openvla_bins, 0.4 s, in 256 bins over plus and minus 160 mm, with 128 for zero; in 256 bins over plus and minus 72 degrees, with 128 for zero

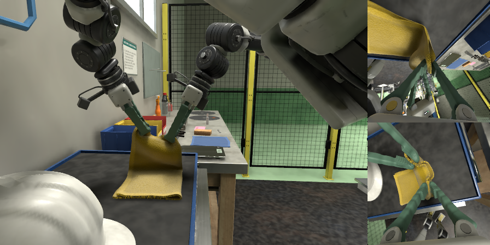R -38 43 691, -49 87 11, 17 -3 98, 5. L -118 16 674, 35 72 60, -31 -51 80, 6. Camera 1238, 0 -98 -18

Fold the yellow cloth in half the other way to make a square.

128 128 126 128 126 128 8 128 129 125 129 129 130 12
